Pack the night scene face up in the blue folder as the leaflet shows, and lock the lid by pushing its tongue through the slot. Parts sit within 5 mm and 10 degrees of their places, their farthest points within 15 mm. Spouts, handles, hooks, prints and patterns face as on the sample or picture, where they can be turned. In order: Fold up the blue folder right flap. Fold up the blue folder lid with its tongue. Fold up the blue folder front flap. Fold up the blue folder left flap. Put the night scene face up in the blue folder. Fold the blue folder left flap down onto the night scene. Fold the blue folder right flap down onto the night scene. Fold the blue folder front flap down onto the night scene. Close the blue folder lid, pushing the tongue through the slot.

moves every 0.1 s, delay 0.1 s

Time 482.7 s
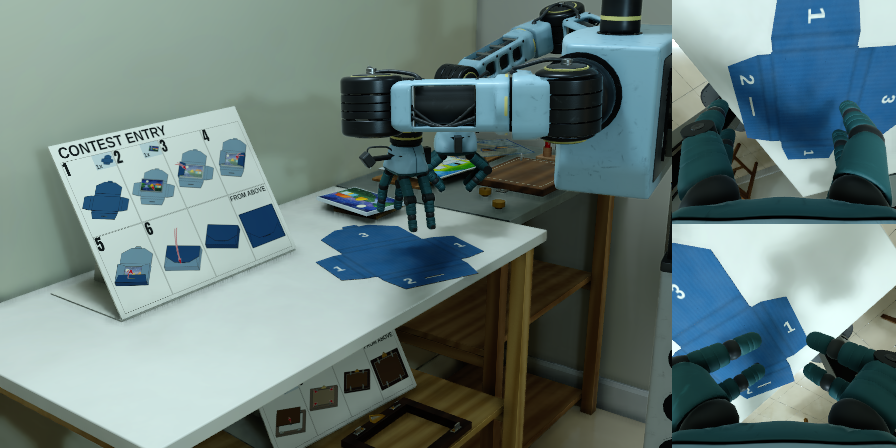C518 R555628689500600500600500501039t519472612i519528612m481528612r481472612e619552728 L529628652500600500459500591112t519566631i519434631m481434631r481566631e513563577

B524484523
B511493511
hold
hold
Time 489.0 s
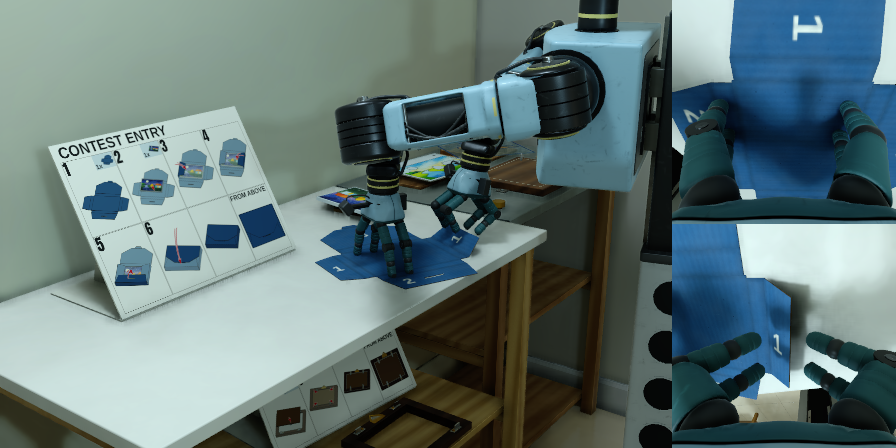C518 R561650682481598490587521545039t519472612i519528612m481529613r481472612e615565741 L520652656500600500453500589112t519566631i519434632m481434631r481566631e511575583

R474505486 Lm500506502
R475500486501500500500
R482499490501500498500
R488499494502500496500
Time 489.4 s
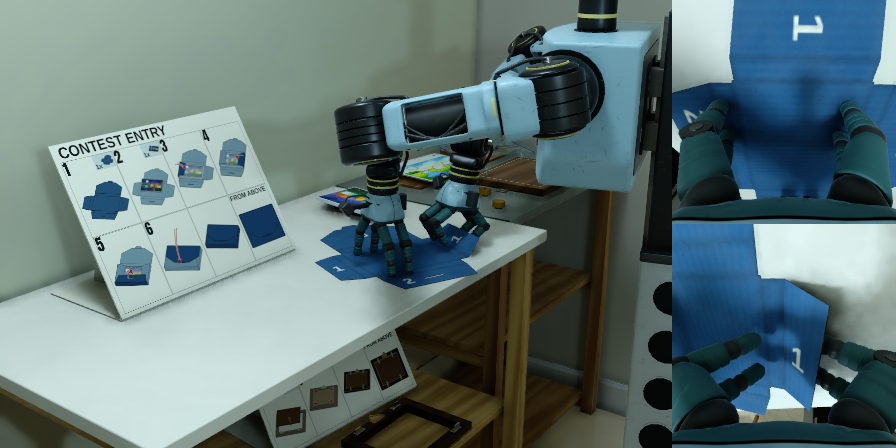C518 R554654679482598490587521545039t519472612i519528612m481529613r481472612e605567739 L520652656500600500453500588112t519566631i519434631m481434631r481566631e511575583

R493498496503500495500 Lt499498501
R494495497503500495500
R493492496503500495500e480493492
R491491495503500494500 Lt500498502m500507502r500496502
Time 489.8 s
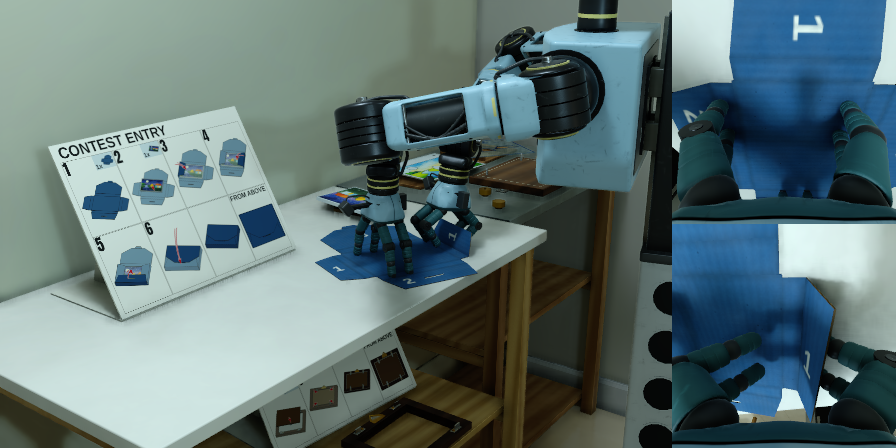C518 R551654677487599493588515546039t519472612i519528612m481529613r481472612e598567737 L520652656500600500453500588112t518566631i519434631m481434631r481567631e511575583

R490491494503500494500m500499499 Li500506503
R488492494503500494500 Lt500497501
R489494494 Lt500497501
R490496494
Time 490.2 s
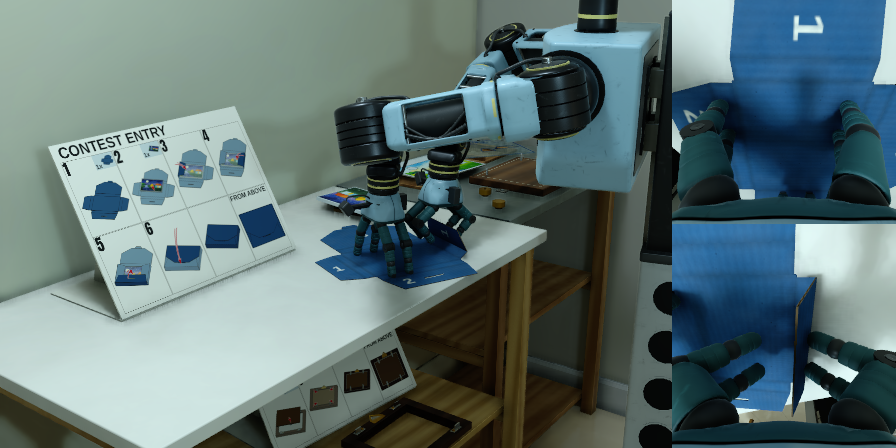C518 R548651675493600497588507546040t519472612i519528613m481529613r481472612e591564734 L520652656500600500453500588112t518567632i519434631m481434631r481566631e511575583

R493498496
R495499497
R496500498 Li500506502m500506503
hold
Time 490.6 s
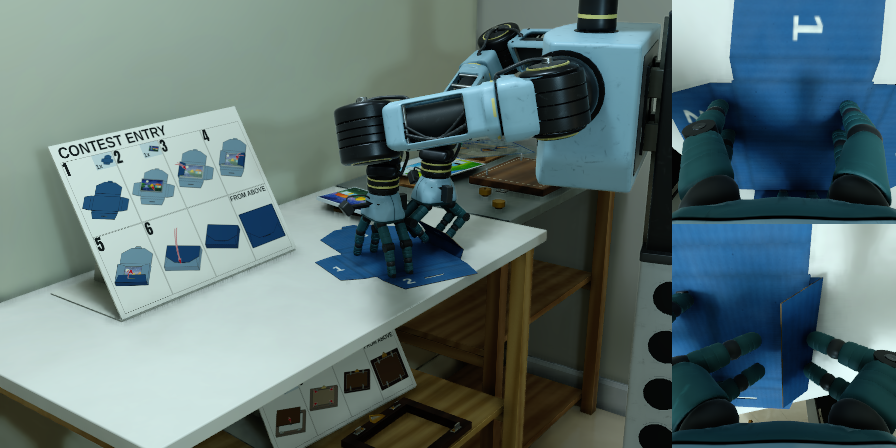C518 R545650674495600498588505546040t519472612i519528612m481528612r481472612e588564732 L520652656500600500453500589112t519566631i519434631m481434631r481566631e511575583

R498500499
hold
Lt500497500
Li500506502
